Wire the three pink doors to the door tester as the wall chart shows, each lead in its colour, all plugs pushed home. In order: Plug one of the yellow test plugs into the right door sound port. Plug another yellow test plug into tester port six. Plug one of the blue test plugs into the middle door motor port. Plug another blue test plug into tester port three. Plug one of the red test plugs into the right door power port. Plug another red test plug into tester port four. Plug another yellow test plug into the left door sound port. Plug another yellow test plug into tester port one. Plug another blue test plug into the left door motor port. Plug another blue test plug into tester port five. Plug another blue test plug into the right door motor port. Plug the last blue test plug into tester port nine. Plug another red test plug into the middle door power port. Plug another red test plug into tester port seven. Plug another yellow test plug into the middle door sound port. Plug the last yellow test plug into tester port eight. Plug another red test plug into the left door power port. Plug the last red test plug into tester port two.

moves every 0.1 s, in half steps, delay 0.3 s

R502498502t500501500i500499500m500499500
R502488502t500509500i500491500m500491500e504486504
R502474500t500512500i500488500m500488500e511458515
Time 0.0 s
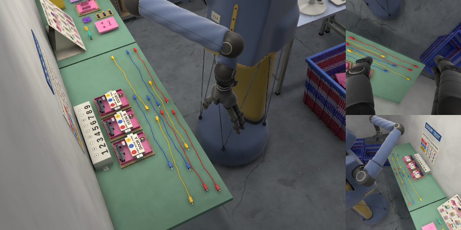C551 R530773463500600500572500430152t500408677i515590678m485590678e453678539

R502474502t500511499i500489499m500489499e513458515
R502486502t500508499i500490499m500490499
Rt500507500i500489500m500489500
Rt500506500i500488500m500488500
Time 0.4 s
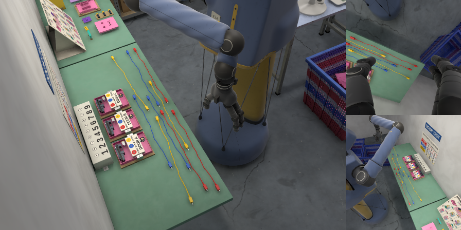C551 R529770463500600500571500430139t500418677i515580679m485580679e454673540

Rt500506500i500488500m500488500
Rt500507500i500488500m500488500
Rt500508500i500488500m500488500
Rt500508500i500488500m500488500
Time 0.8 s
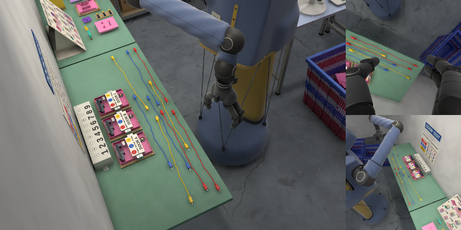C551 R529769463500600500572500430114t500428677i515564678m485564678e455671542

Rt500509500i500488500m500488500
Rt500509500i500488500m500488500 B501503502
Rt500510500i500488500m500488500 B503509506
Rt500510500i500488500m500488500 B505516510
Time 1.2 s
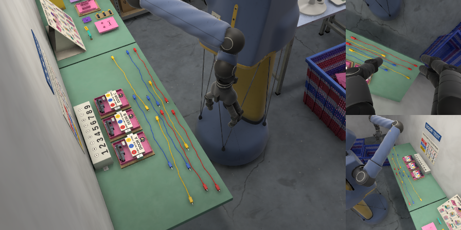C551 R530769463500600500572500430093t500436677i515552678m485552678e455671542

Rt500510500i500488500m500488500 B507523515
Rt500512500i500488500m500488500 B508531521
Rt500512500i500488500m500488500 B510538525
Rt500512500i500488500m500488500 B512544529
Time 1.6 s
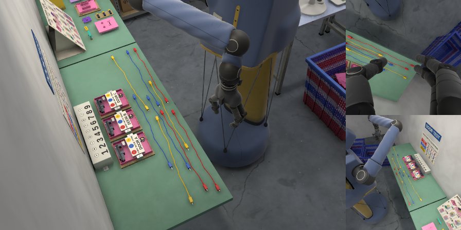C551 R537769456501600500574499432064t500450677i515536678m485536678e461671532

Rt500512500i500495500m500495500 B514549533
Rt500512500i500495500m500495500 B515555536
Rt500513500 B516560539
Rt500502499 B517563542
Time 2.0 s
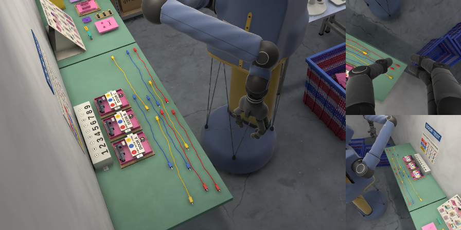C551 R562769437501600500579499439036t500464677i515523678m485523678e479671507

Rt500507497i500493498m500493498 B517566544
Rt500501500i500499500m500499500 B518569545
Rt500508499i500496499m500496499 B518570545
Rt500512497i500493497m500493497 B518570546
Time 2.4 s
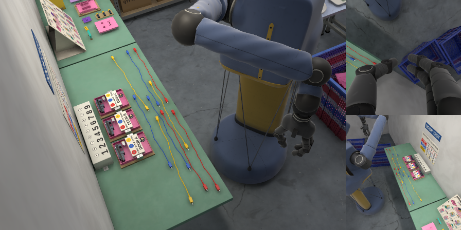C551 R600769414501600500586500449024t500474676i515520678m485520678e509671473

Rt500499501i500503501m500503501 B518569546
Rt500497502 B518568545
Ri500506502m500506502 B517566543
B517563541
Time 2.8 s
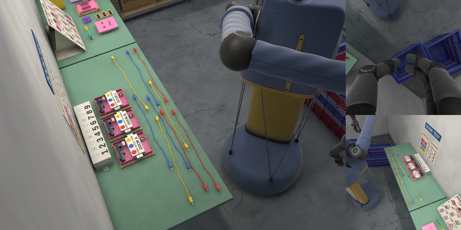C551 R645769394500600500592500461009t500483674i515514676m485514676e547671440

B516560539
B515555536
B513550533
B512544529
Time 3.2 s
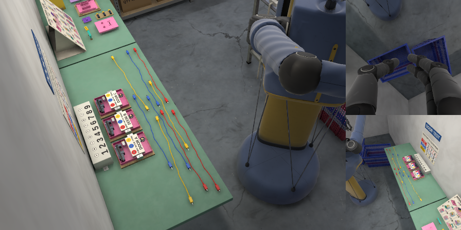C551 R689769381500600500596500473020t500478677i515520678m485520678e585671414

B510537525
B509531520
B507524516
B505516511
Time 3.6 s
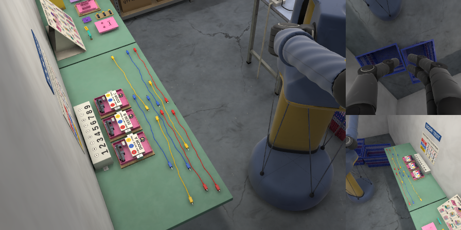C551 R720769375500600500598500482020t500478677i515520678m485520678e614671400

B502509506
hold
hold
hold
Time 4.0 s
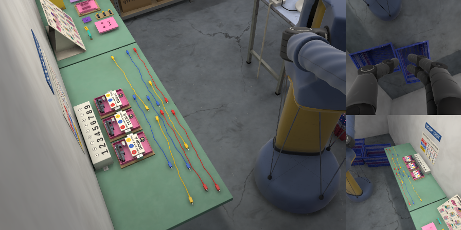C551 R733769374500600500599500485020t500478677i515520678m485520678e626671394

hold
hold
hold
hold
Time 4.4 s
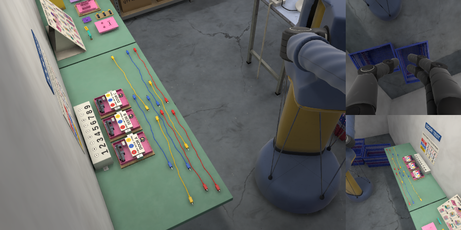C551 R733769374500600500599500485020t500478677i515520678m485520678e626671394

R474496504500500494500e460480506
R445494507503502488500e413464511
R421494513503502482500e372488502
R413498517505500476500e344526493
